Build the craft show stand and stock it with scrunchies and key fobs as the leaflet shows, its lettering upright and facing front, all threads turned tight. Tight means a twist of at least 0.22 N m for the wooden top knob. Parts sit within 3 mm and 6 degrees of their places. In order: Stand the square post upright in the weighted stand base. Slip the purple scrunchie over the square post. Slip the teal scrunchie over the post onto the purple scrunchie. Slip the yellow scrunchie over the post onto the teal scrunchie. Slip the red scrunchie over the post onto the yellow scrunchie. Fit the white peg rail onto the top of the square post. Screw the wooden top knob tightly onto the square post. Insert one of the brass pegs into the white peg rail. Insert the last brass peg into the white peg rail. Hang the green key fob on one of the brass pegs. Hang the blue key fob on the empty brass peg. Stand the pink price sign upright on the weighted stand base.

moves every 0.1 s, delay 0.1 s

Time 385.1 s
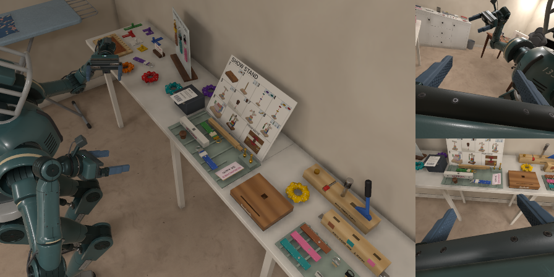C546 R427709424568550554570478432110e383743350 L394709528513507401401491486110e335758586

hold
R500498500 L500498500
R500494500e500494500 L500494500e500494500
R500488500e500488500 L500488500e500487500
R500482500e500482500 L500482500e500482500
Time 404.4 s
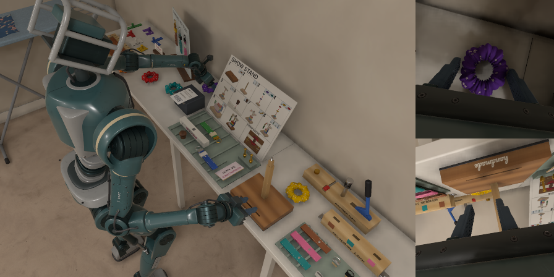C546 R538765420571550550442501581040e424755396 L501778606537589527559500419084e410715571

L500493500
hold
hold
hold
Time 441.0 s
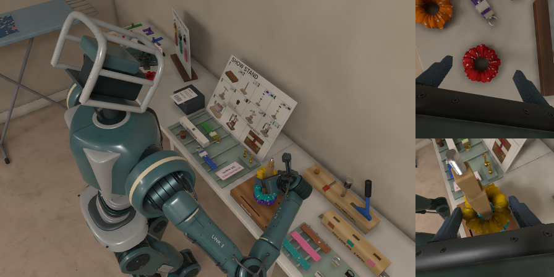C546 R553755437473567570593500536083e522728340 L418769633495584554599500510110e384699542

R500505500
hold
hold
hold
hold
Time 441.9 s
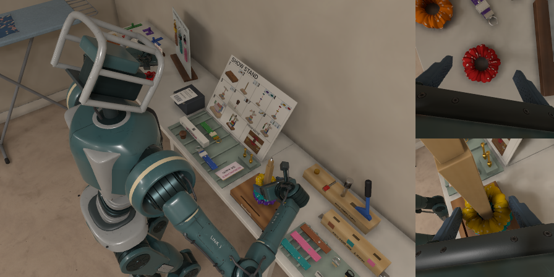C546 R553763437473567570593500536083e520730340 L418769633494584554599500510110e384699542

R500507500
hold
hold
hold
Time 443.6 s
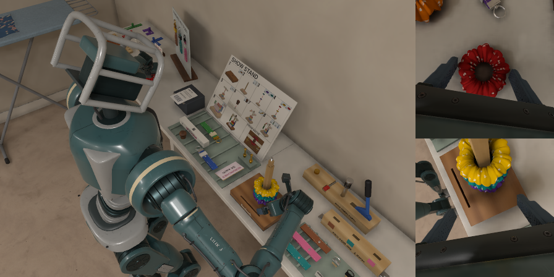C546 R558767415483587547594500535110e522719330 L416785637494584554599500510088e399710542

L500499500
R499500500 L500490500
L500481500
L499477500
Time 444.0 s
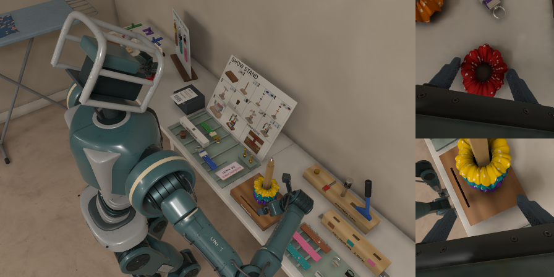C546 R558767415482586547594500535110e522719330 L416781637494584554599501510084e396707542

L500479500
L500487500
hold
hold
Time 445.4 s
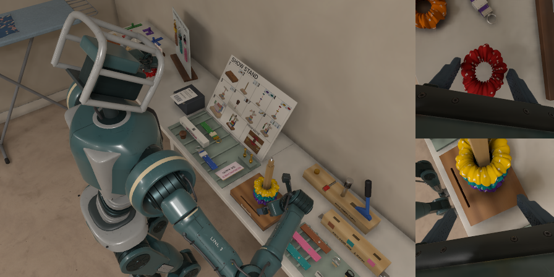C546 R558767415482586547594500535110e522719330 L420773632498585553600499504083e385701542

L533479454494514496500
L535478451495516496500
L536477450495517496500
L537478449494517496500
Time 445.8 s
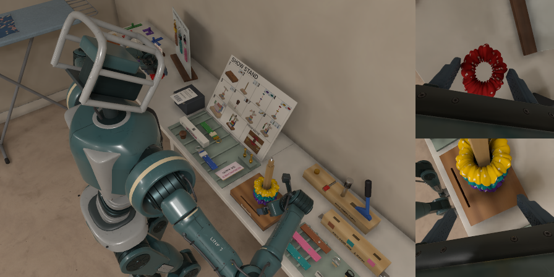C546 R558767415482586547594500535110e522719330 L437762608516589543597493478083e373693540

L537478449495517495500
L537478449496517495500
L537479449496518496500
L537479449497518496500
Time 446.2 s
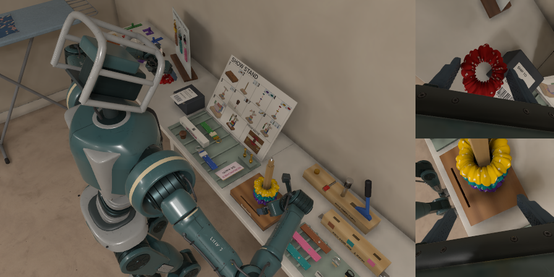C546 R558767415482586547594500535110e522719330 L451754589530589534589486457083e369689538

L537480449497518496500
L537480448497519497500
L536480449498519497500
L536481449499519496500
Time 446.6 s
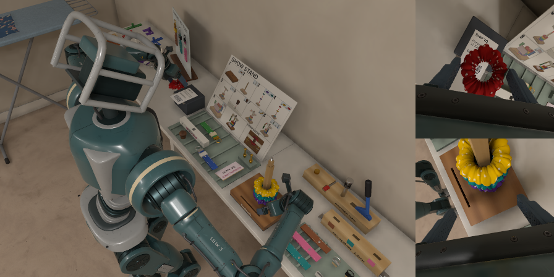C546 R558767415482586547594500535110e522719330 L467745566542588520573480435083e371690539

L536482449499519496500e517504507
L535482448499519497500
L535482448500519497500
L535483448500520496500
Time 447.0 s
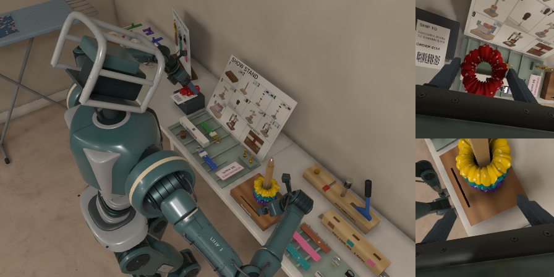C546 R558767415482586547594500535110e522719330 L485736540551586504547476415083e381693542

L535484449500520496500
L534485449501519497500
L535485448502520497500
L535485449502520497500
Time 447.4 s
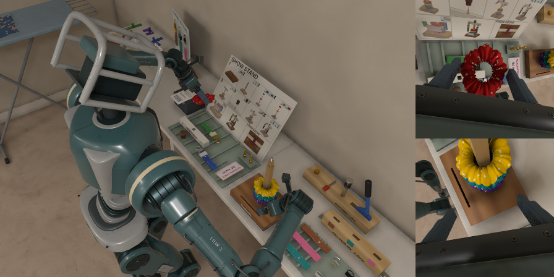C546 R558767415482586547594500535110e522719330 L498730520554584491522476405083e398698545

L534486449502520497500e550504499
L534487449502520496500e550501496
L534488448503520496500
L533488448503520497500
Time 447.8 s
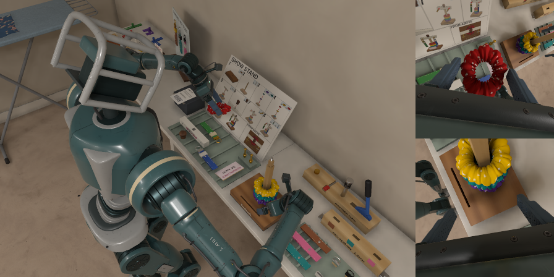C546 R558767415482586547594500535110e522719330 L514724497553582478491480403083e420699543

L534488448503520497500
L534489448504520497500
L533490448504521497500
L533490448505521497500
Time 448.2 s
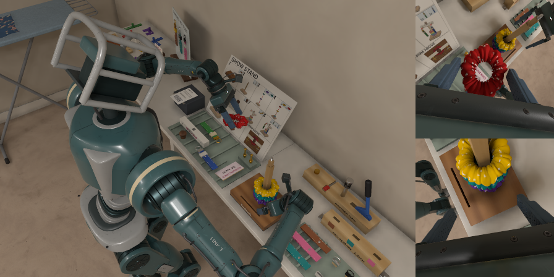C546 R558767415482586547594500535110e522719330 L529720474547581466459486410083e445698534

L533491450505520497500
L534491449505520497500
L534492449505521497500
L533495450505520497500
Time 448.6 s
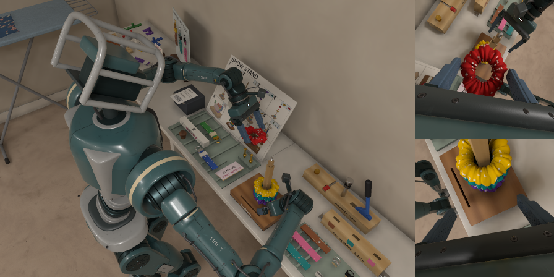C546 R558767415482586547594500535110e522719330 L544716451538583459432495426083e465692516

L530500454505518497500
L521511469503513498500
L511519485501506499500
L504515497
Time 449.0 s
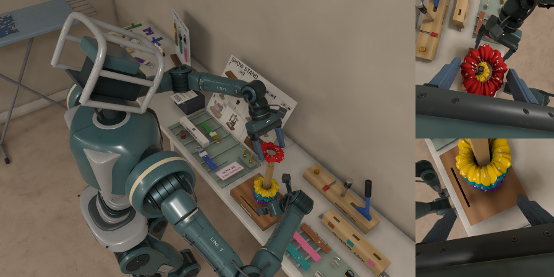C546 R558767415482586547594500535110e522719330 L553721436531584456419500441083e474691500

L501506500500500499500
hold
hold
hold
hold
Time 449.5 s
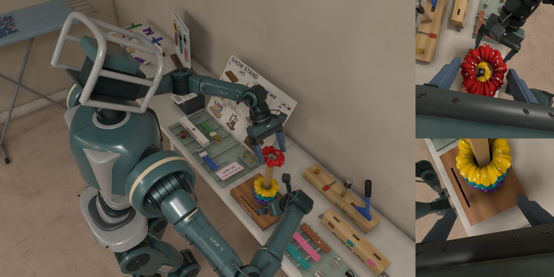C546 R558767415482586547594500535110e522719330 L553721436532584456419500441083e474692500

L500499501
hold
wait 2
L501509500
L501519500
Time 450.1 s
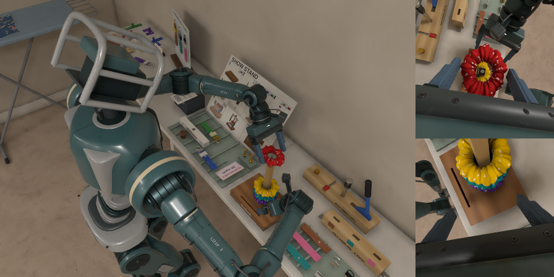C546 R558767415482586547594500535110e522719330 L553723436532584456419500441083e474692501

L500524500
L500525501
L500526500499500500500
L500528500497500498500
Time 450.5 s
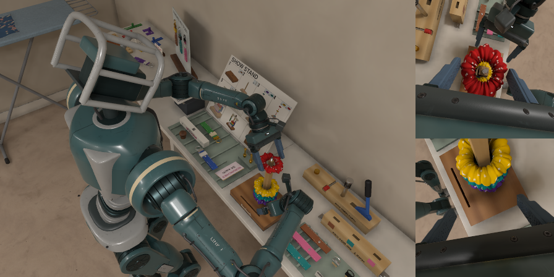C546 R558767415482586547594500535110e522719330 L553734436532584455419500441083e473698501

L500534500492500494500
L500536500487500491500
L500535500489500492500
L501527500494500495500
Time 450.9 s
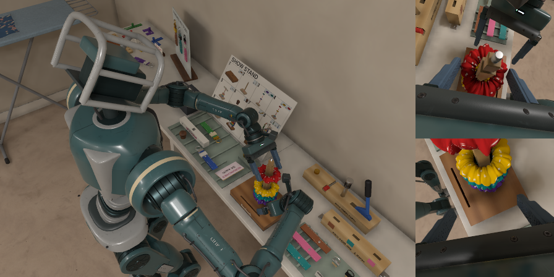C546 R558767416482586547594500535110e522719330 L553749436540573444419500442084e466713504

L500516500
L500505500
hold
hold
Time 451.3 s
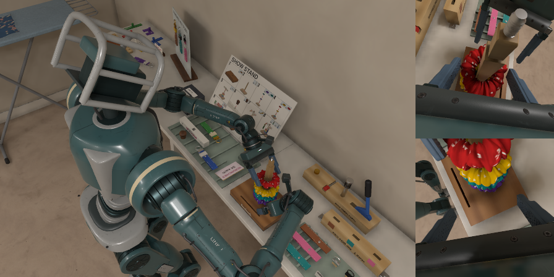C546 R558767415482586547594500535110e522719330 L553753436541571443419500441083e465715504

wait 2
L500507500
L499514500
L499515500
L500512500500500500527
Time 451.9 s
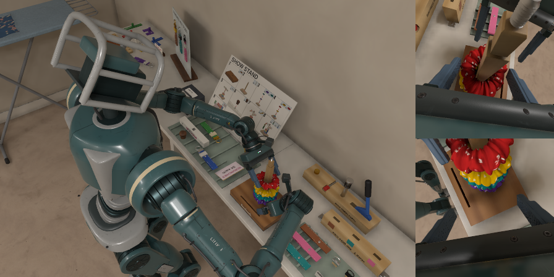C546 R558767415482586547594500535110e522719330 L553757436541571443419500442083e464717503

L500507500
L500503500
hold
hold
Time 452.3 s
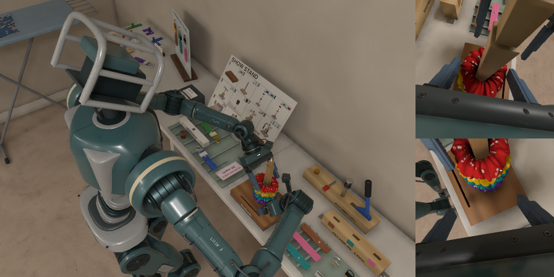C546 R558767415482586547594500535110e522719330 L553759436541571443419500442084e464718503

hold
hold
hold
R498500499 L499499502
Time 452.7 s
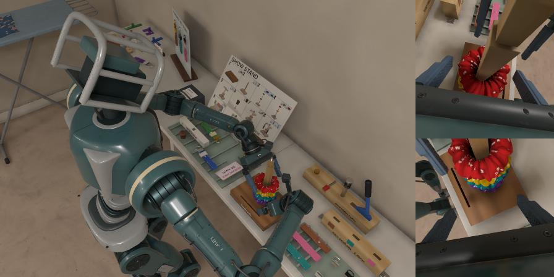C546 R558767415482586547594500535110e522719330 L553760436541571443419500442110e464718503

R484499497499500500500 L492495511
R468498495498500501500 L484490522
R452497495498499501500 L477488532
R442497496498499501500 L474489538499499501500
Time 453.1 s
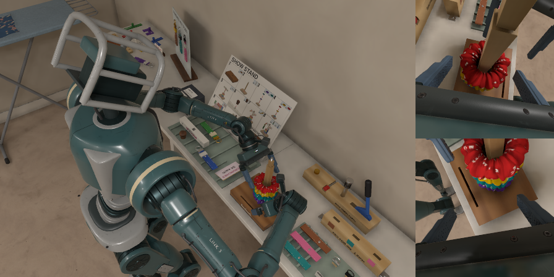C546 R548767414482587545594501535110e519714324 L548757443541571443419500441110e458718512

R437498500497500502500 L472492545499497502500
R439497506498500502500e492498493 L470496549500495502500
R441498515498499501500 L469498553500495502500
R447499525 L470498553500496503500
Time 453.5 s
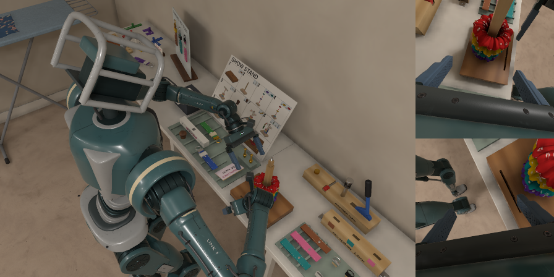C546 R520766416480588542593504536110e515713320 L535754464543572445423499437110e442716528

R460500540500500499500 L470499552501496503500
R475501552502501499500 L470498552501495503500
R490502559503501499500 L469498553502495503500
R501503558503500499500e501537560 L470499553502496503500
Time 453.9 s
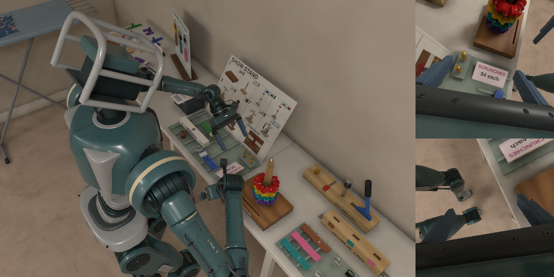C546 R505767435481588543593503536110e515736342 L522752487544574450428496431110e424713538

R507503547503500500500e501523547 L470499552503497503500
R509503533503500500500 L469498553503496503500
R506502517 L469498553503496503500
L469498554504497503500
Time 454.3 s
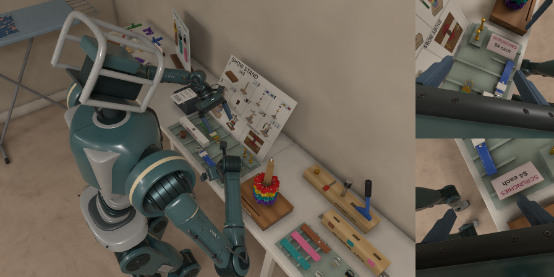C546 R508768454482587546593500536110e515743357 L508752511544578455432496427110e408708542

L469499554505497503500
L470499553505497504500
L470499553505498504500
L471498550505498504500
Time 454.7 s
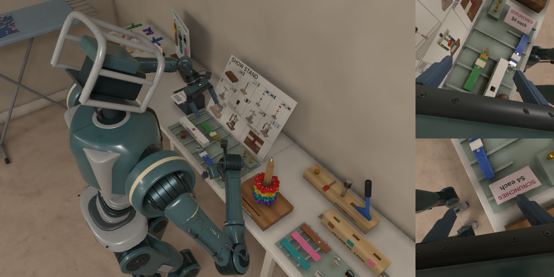C546 R508768454482587547593500536110e515743357 L493751538541584464435499424110e396702544

L476498540504499503500
L483499529503499502500
L491500515
L498500504
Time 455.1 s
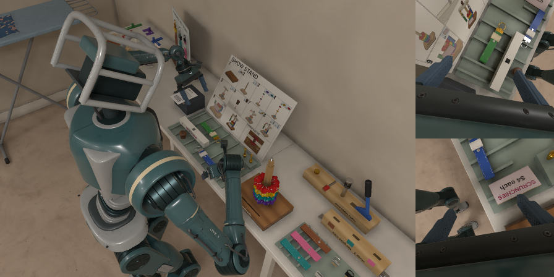C546 R508768454482587547593500536110e515743357 L485750551539586468437500422110e393700544

hold
hold
hold
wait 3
L500500499
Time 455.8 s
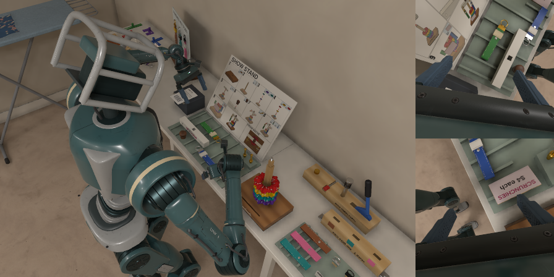C546 R508768454482587547593500536110e515743357 L485750551539586468437500423110e393700544

hold
hold
hold
B500502500
B500506500
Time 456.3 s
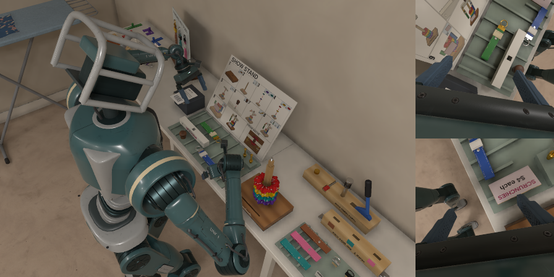C546 R508768454482587547593500536110e515743357 L485750551539586468437500423110e392700544

B500513500
L500501501 B500519500
B500525500
B499529500
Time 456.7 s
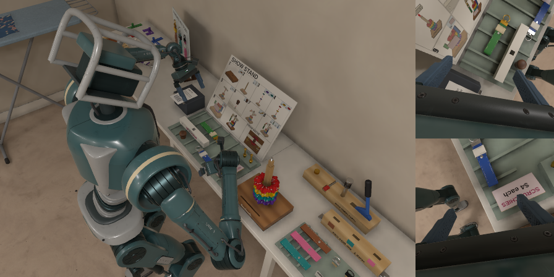C546 R504768460482587547593500536110e511743363 L480750557539587468437500422110e388700550

B499532500
B500533500
B500534499
B499533499
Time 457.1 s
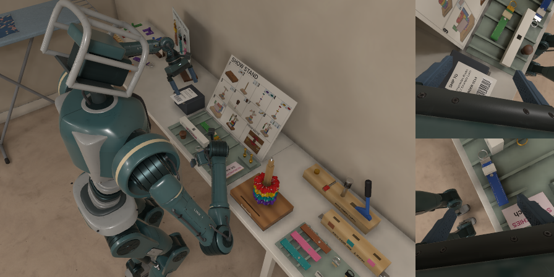C546 R495768472482587547593500536110e502743375 L472750569539586468437500423110e380700562

B499531500
B500527500
B500522500
B500517500
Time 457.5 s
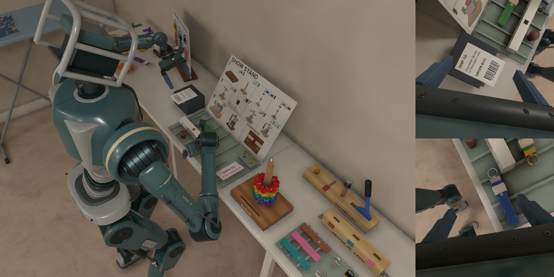C546 R488768482482587547593500536110e494743385 L464751579539586468437500423110e372700572

B500511500
hold
hold
hold
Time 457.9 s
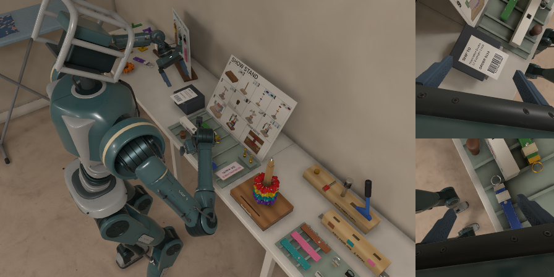C546 R486768484482587547593500536110e493743387 L463750581539586468437500423110e371700574

hold
hold
hold
hold
R500500513501496502460
